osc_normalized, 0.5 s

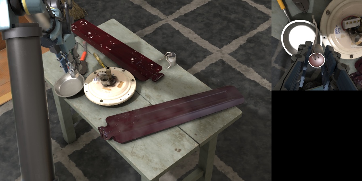R 137 726 616, 13 7 -99, 88 -46 8, 26. Camera 506 -399 1643, -9 70 -71, 100 9 -4

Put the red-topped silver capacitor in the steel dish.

[-0.217, 0.024, -0.296, 0.042, -0.068, -0.001, 0.99]
